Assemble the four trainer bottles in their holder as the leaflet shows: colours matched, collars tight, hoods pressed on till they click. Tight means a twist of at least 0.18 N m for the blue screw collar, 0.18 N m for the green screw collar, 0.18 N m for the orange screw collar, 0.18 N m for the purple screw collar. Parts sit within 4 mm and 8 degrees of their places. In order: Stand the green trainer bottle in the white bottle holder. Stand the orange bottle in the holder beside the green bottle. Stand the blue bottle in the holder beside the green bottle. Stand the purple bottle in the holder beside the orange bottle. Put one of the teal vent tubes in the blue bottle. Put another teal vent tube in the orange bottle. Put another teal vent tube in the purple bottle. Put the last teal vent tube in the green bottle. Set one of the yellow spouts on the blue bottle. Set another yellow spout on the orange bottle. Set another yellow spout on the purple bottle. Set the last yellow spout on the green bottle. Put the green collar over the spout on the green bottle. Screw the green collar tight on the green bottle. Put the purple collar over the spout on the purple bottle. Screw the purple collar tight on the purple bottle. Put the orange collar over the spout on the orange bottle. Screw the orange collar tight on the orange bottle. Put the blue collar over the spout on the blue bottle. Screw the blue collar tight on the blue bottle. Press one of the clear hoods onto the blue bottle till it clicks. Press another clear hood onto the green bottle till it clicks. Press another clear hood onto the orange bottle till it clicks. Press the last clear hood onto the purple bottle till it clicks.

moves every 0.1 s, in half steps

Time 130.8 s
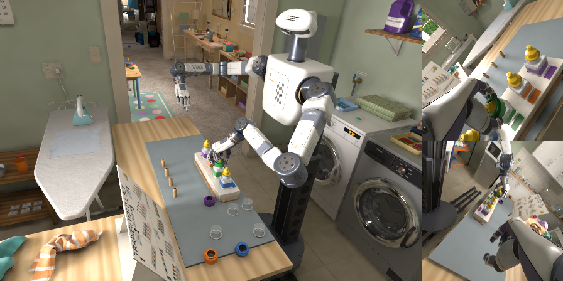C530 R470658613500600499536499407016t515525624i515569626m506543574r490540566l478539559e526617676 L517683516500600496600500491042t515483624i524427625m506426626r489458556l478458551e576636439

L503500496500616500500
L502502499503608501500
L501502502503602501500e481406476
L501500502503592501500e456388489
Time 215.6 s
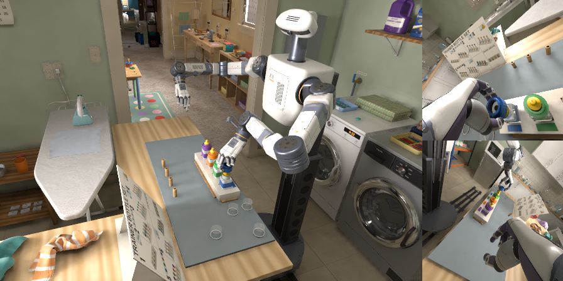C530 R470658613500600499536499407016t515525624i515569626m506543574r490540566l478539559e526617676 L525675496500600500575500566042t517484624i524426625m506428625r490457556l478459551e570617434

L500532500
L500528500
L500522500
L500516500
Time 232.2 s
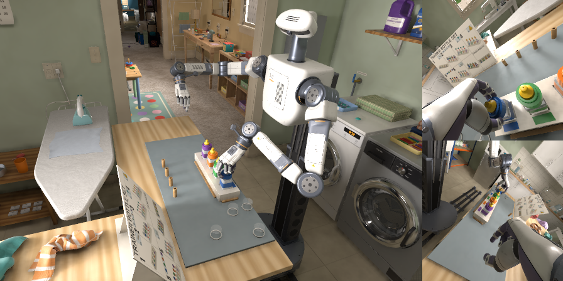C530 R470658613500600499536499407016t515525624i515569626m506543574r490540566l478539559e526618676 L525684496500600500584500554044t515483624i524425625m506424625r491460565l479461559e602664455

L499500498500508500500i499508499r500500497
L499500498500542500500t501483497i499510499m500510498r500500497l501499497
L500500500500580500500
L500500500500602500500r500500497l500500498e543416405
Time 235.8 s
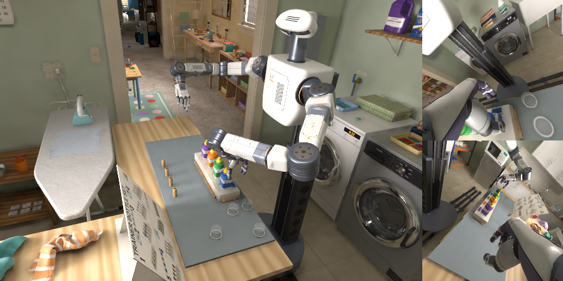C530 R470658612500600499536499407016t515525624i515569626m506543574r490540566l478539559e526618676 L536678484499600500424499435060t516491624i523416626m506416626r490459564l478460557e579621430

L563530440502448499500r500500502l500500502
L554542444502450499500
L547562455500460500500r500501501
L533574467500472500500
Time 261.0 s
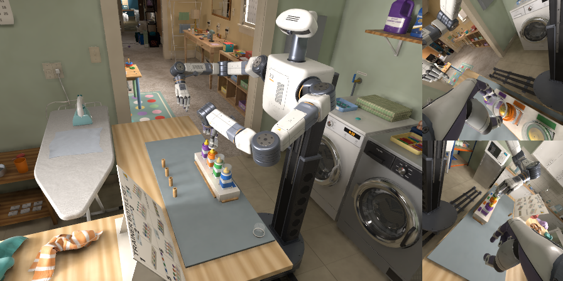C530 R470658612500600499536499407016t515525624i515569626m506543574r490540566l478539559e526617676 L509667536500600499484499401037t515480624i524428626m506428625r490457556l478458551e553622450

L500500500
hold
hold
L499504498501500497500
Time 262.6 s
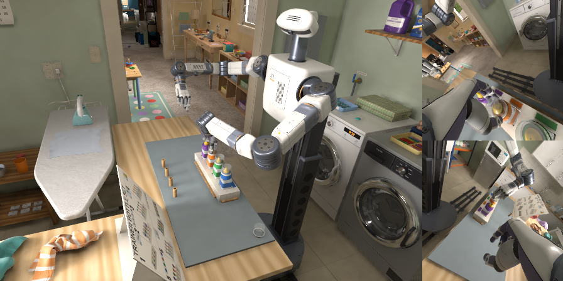C530 R470658613500600499536499407016t515525624i515569626m506543574r490540566l478539559e526617676 L509677536501600500484500401037t515481624i524428625m506429625r490457556l478458551e554628452

hold
L499522498
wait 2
L499510498
L499496498
L499486498
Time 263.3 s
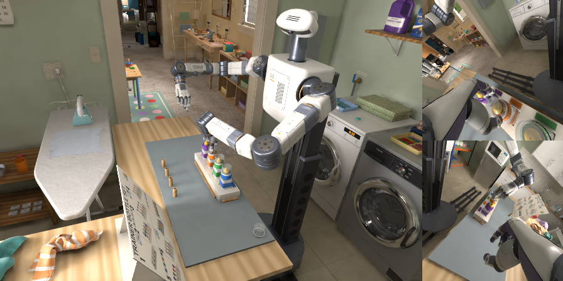C530 R470658613500600499536499407016t515525624i515569626m506543574r490540566l478539559e526617676 L509677536501600500484500401037t515481624i524428625m506429625r490457556l478458551e554628451

L499478498e496482493
L500480500
L502488499
hold
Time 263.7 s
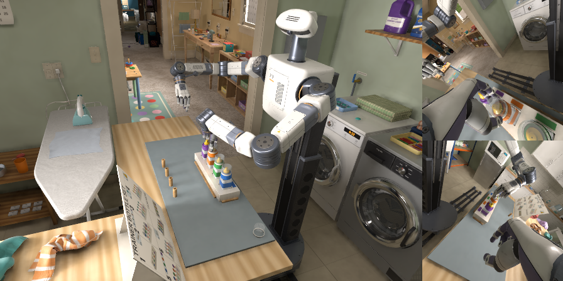C530 R470658613500600499536499407016t515525624i515569626m506543574r490540566l478539559e526617676 L509674536501600500484500401037t515481624i524428625m506429625r490457556l478458551e554625451

L500498500
hold
hold
hold
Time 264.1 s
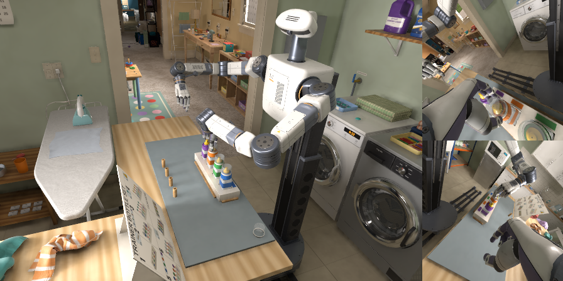C530 R470658613500600499536499407016t515525624i515569626m506543574r490540566l478539559e526617676 L509674536501600500484500401037t515481624i524428625m506429625r490457556l478458551e554625451

L500510500
L500518500
L500520500
L500512500
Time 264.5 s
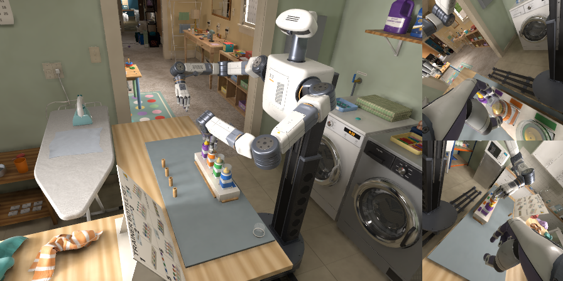C530 R470658613500600499536499407016t515525624i515569626m506543574r490540566l478539559e526617676 L509677536501600500484500401037t515481624i524428625m506429625r490457556l478458551e554626451

Li498519495m499517494
hold
L500500500
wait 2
Lt501481496i499510498m500509497
L500498500t500499500i500501500m500501500
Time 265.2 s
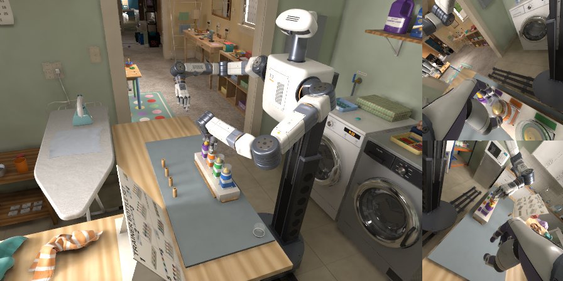C530 R470658613500600499536499407016t515525624i515569626m506543574r490540566l478539559e526617676 L509677536501600500484500401038t515481624i524428625m505429625r490457556l478458551e554627451

Lt500502500i500498500m500498500
L500492500t500500499i500499500m500499500
L499468498t500501500i500497500m500498500
L502440495t500504500i500496500m500496500
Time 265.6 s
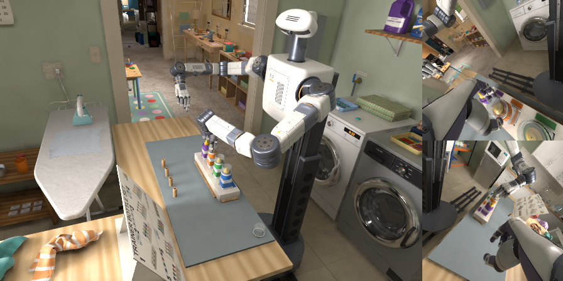C530 R470658613500600499536499407016t515525624i515569626m506543574r490540566l478539559e526617676 L509673536501600500484500401044t515484624i524425626m505427625r490457556l478458551e554626451

L510420477t500510500i500489500m500489500r500501502l500500503
L523420454t500507500i500492500m501491500r500502506l501502505
L536446427t500503500m501494500r500501504l500501503
L545478409r500501506l501502504e569480433
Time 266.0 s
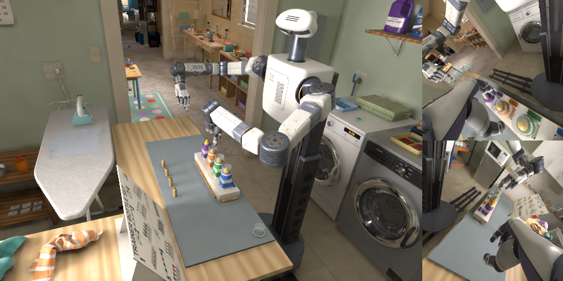C530 R470658613500600499536499407016t515525624i515569626m506543574r490540566l478539559e526617676 L514660525501600500484500401060t515491624i524416626m506417625r490459561l478460555e558619443

L549506400r500501505e583492434
L548516398l501501503e588494440
L549520400l500500502e590498448
L548520398500500500500r500500501e594490451
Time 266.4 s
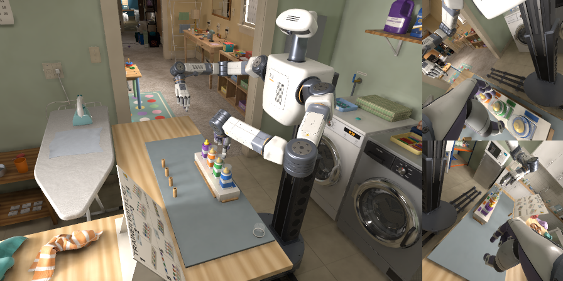C530 R470658613500600499536499407016t515525624i515569626m506543574r490540566l478539559e526617676 L524662505501600500484500401060t515491624i524416626m506416625r490460565l479461559e576618430

L549520400
L548520398
L548520398
L547520401
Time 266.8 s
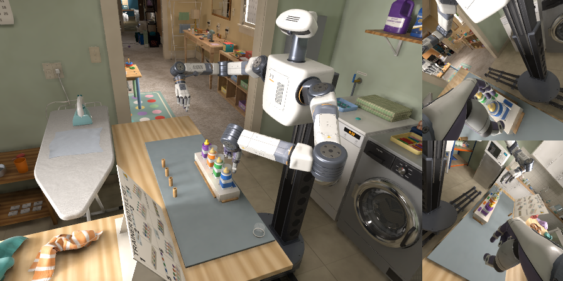C530 R470658613500600499536499407016t515525624i515569626m506543574r490540566l478539559e526618676 L534666484500600501484501401060t515491624i524416626m506416625r490460566l479461559e595615423

L547520401
L547520401
L548520398500498500500e576470490
L549520400
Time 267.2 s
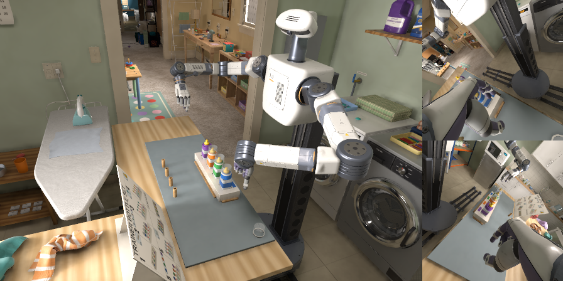C530 R470658613500600499536499407016t515525624i515569626m506543574r490540566l478539559e526618676 L543670464500600501485501401060t515491624i524416626m506416625r490460566l479461559e611611420

L547520399
L546526402
L545542409
L538558422
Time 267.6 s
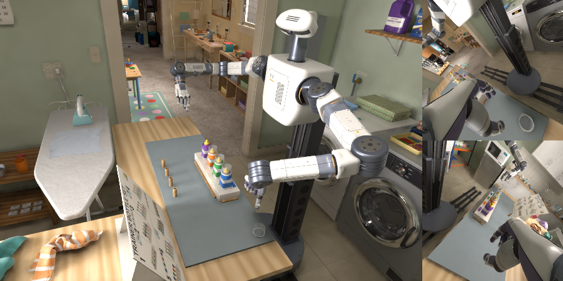C530 R470658613500600499536499407016t515525624i515569626m506543574r490540566l478539559e526617676 L553677444500600501485501401060t515491624i524416626m506416625r490460566l479461559e622607420

L529576442
L518588461
L509584482
L503572494
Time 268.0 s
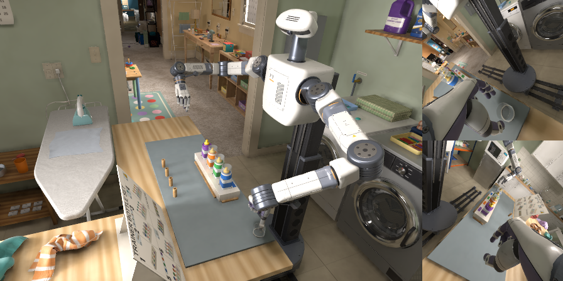C530 R470658612500600499536499407016t515525624i515569626m506543574r490540566l478539559e526617676 L556694437500600501485501401060t515491624i524416626m506416625r490460566l479461559e621611420

L499542498
hold
L500500500
hold
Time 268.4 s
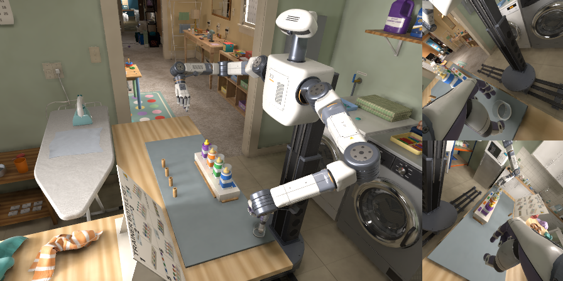C530 R470658613500600499536499407016t515525624i515569626m506543574r490540566l478539559e526617676 L556697437500600501485501401060t515491624i524416626m506416625r490460566l479461559e619614421

hold
hold
L500518500
L498536501498500501500t500494500i500505500m500505500e489506501
L499542503
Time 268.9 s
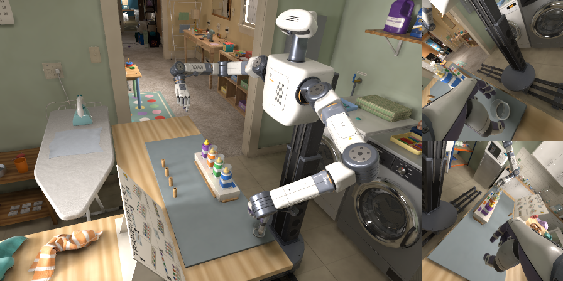C530 R470658613500600499536499407016t515525624i515569626m506543574r490540566l478539559e526617676 L556701437500600500485500401057t515490624i524417626m506417625r490460566l479461559e618615421

L498534501i500505500m500505500
L500520500t500496500i500505500m500505500
L500508500t500496500i500505500m500505500
Lt500496500i500505500m500505500
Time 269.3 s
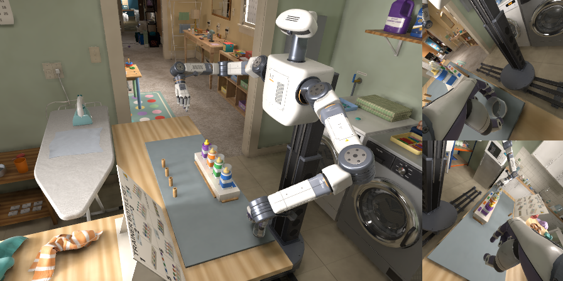C530 R470658613500600499536499407016t515525624i515569626m506543574r490540566l478539559e526617676 L556705437500600500485500401044t515483624i524424626m506425625r490460566l479461559e617616421

Lt500496500i500506500m500505500
Lt500501500i500503500m501500500
Lt501487498i499506499m500506498r500500499l500500499
Lt502472494i499512497m500512496r500500497l500500497
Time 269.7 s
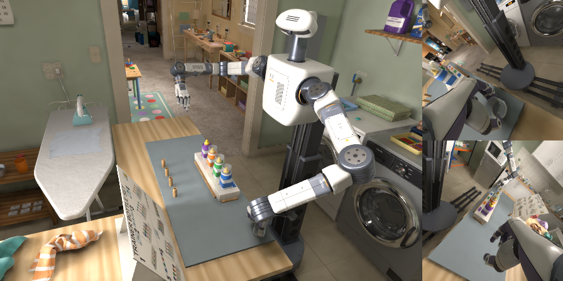C530 R470658613500600499536499407016t515525624i515569626m506543574r490540566l478539559e526617676 L556705437500600500485500401040t515482624i524427626m506427625r490460565l478461559e617616421

L500482500t504462488i498517495m499517494l501500497
L500452500i498518495r500500497
L500420500t504463487i498520494m499519493r500500497l501499498
L502398499l501499498
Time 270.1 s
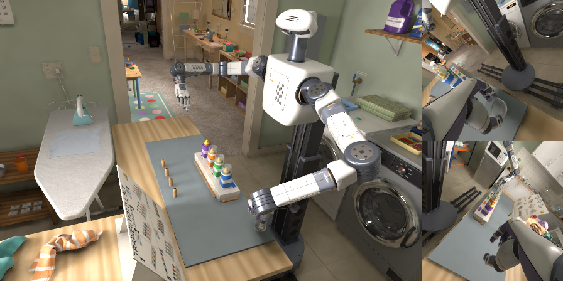C530 R470658613500600499536499407016t515525624i515569626m506543574r490540566l478539559e526617676 L556694437500600500485500401038t515480624i524428625m506427625r490460561l479460555e620613421

L498386501r500500497l500500498
L497386506l500500498
L490394523r500499497l500500498
L478406545
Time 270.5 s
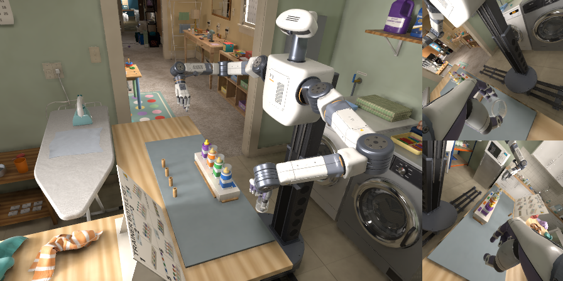C530 R470658613500600499536499407016t515525624i515569626m506543574r490540566l478539559e526617676 L554672440499600500485499401038t515480624i525428625m506427625r490459558l479460553e625605420

L466432569l500499498
L457458590t503467489i497518495m500518494r499499498
L453482601t503472492i497515496m500515495e449516497
L451494605t503474493i498514497m500514496r500499499l500499499e438518498
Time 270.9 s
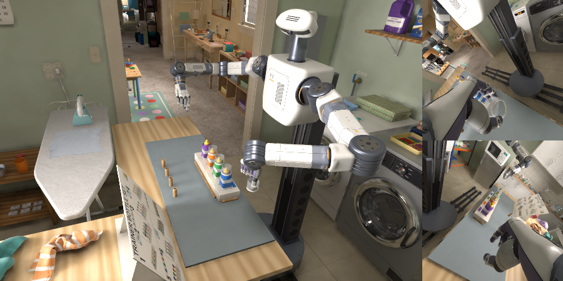C530 R470658613500600499536499407016t515525624i515569626m506543574r490540566l478539559e526617676 L546664459500600499485499401038t515481624i524428625m506427625r490458556l478459551e619607419

L451498605i498514497r500498499
L453500604
L451500605
L453500604
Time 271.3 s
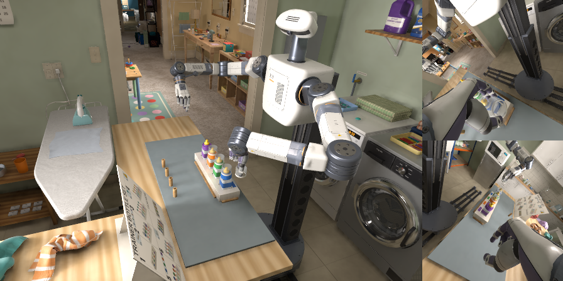C530 R470658613500600499536499407016t515525624i515569626m506543574r490540566l478539559e526618676 L536664480500600499485500401038t515481624i524427626m506427625r490457555l478458550e604612421

L451498605t502472492i498516496e414524520
L451498605t502468490i498517495m499516494e410520527
L451498605t503466489i498518495m499517494e408518532
L453500604t503463487i498520494m500519493
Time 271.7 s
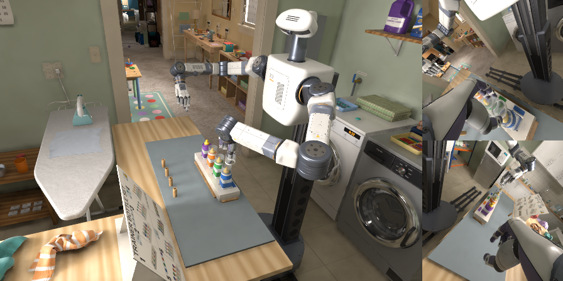C530 R470658613500600499536499407016t515525624i515569626m506543574r490540566l478539559e526617676 L527664501500600499485500401038t515480624i524428625m506428625r490457555l478458550e585617426

L453500604i498520495
L453500604t503467489i498518495m500517494
L453498604t504463488i497519495m499519494
L453498604e415506562
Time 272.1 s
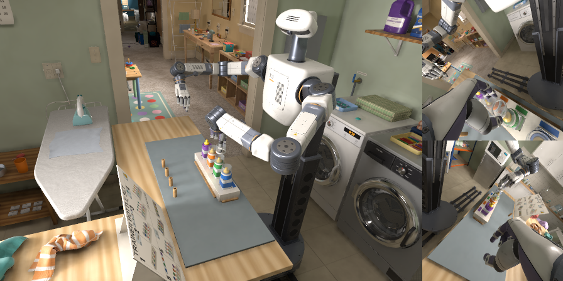C530 R470658613500600499536499407016t515525624i515569626m506543574r490540566l478539559e526617676 L517664522500600500485500401038t515481624i524428625m507427625r490457555l478458550e566621437

L451498605t504463487e415502571
L451500605501502502500m499519493e422502575
L453500604
L454500605
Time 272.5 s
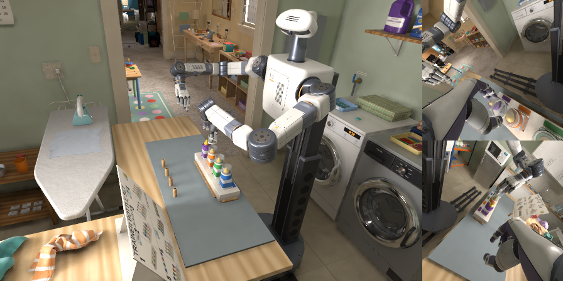C530 R470658613500600499536499407016t515525624i515569626m506543574r490540566l478539559e526618676 L508664543500600500484500401038t515480624i524428625m506428625r490457555l478458550e550621453

L458506592
L468522569
L484526538
L494516514
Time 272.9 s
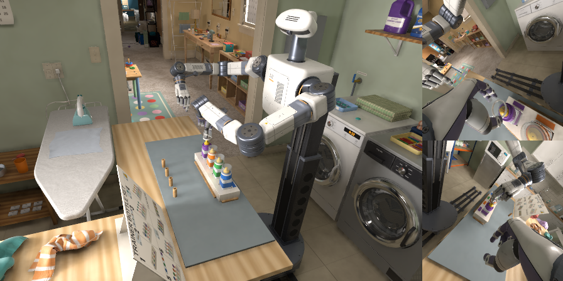C530 R470658613500600499536499407016t515525624i515569626m506543574r490540566l478539559e526618676 L502667556500600500484500401038t515480624i524428625m506428625r490457555l478458550e542623466

L498504501t504470491i498516496m500515495
Lt503473493i498514497m500514496
hold
hold
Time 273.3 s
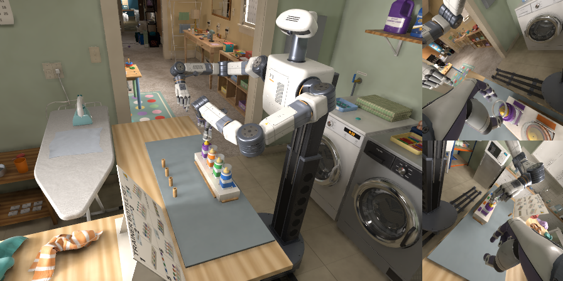C530 R470658613500600499536499407016t515525624i515569626m506543574r490540566l478539559e526618676 L502668556500600500484500401038t515481624i524428626m506427626r490457555l478458550e542624466

L500504500501500502500
L500508500499500503500
L502520499499500503500
L500528500
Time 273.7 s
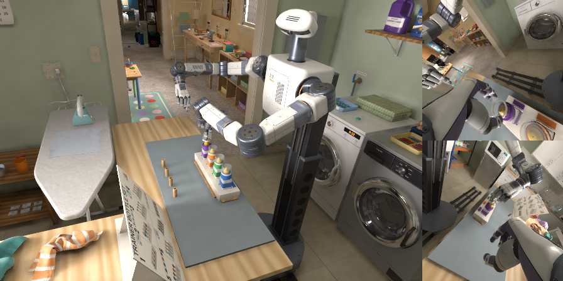C530 R470658613500600499536499407016t515525624i515569626m506543574r490540566l478539559e526617676 L502670556498600500484499401038t515481624i524428626m506428626r490457555l478458550e542624466

L500532500
L500528500e503508501
L500524500
L500520500
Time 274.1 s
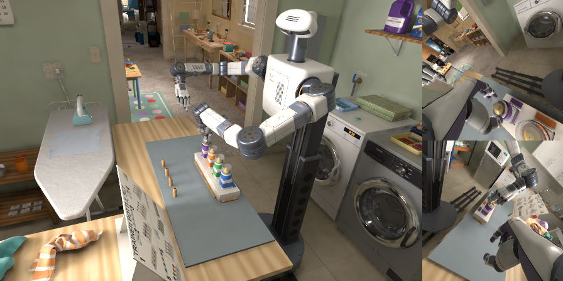C530 R470658613500600499536499407016t515525624i515569626m506543574r490540566l478539559e526618676 L502676556498600500484499401038t515481624i524428626m506428626r490457555l478458550e543627467

L500518500
L500516500
L500520500t503471492i498515496m499514495
L500524500t503467490i498517496m499516494
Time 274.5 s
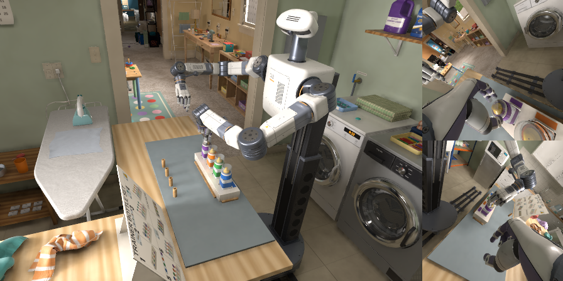C530 R470658612500600499536499407016t515525624i515569626m506543574r490540566l478539559e526617676 L502677556498600500484500401038t515481624i524429625m506428625r490457555l478458550e544628467

L499524498t504464488i498518495m499517494
Lt503462487i498519495m500518494
hold
hold
L499508498
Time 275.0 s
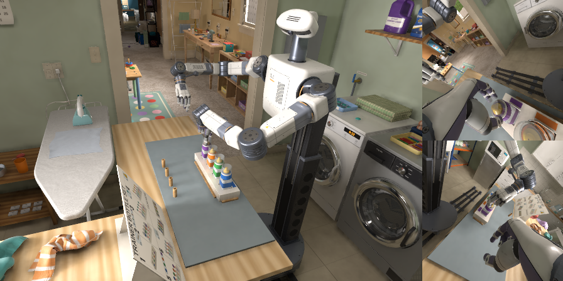C530 R470658613500600499536499407016t515525624i515569626m506543574r490540566l478539559e526618676 L502677556498600500484500401038t515481624i524429625m506429625r490457555l478458550e544628467

L499496498
L499486498
L499478498
L500478500t503470492i498515496m499515495
